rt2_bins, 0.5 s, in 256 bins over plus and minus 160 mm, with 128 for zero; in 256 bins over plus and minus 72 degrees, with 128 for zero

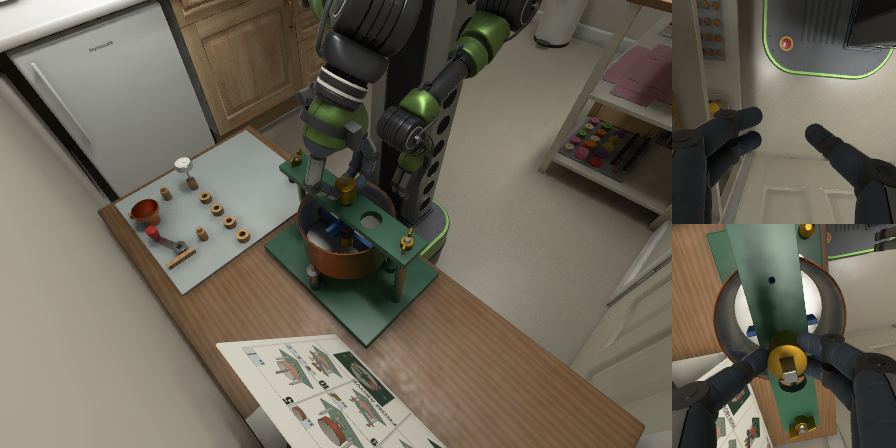R 459 305 1028, -7 3 -100, -99 8 7, 21, tips 0 -19 144, 12 19 146, -12 20 146. L 153 221 726, 0 0 -100, -100 1 0, 36, tips 0 27 146, 12 -26 147, -12 -26 147. Base. Camera 711 583 1429, -39 -46 -80, -73 68 -4

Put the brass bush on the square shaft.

0 128 128 123 128 128 128 243 128 128 128 128 128 128 128 128 128 128 128 128 128 128 128 181 128 128 128 128 128 128 128 128 128 128 128 128
